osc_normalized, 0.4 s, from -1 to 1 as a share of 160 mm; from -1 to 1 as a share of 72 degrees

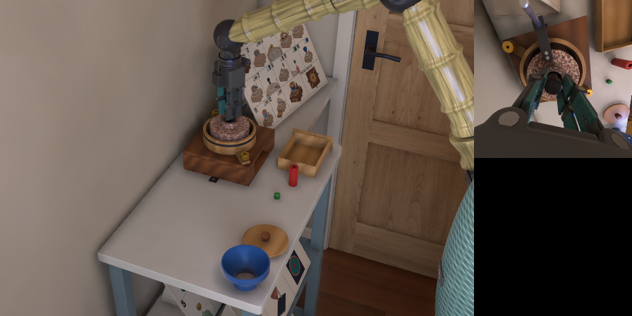R 768 -459 176, 1 1 -100, -71 71 0, 28. Camera 504 1055 1158, 13 -79 -60, -99 -16 0

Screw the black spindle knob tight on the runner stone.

[0.008, -0.003, 0.004, -0.001, -0.001, -0.077, 0.34]
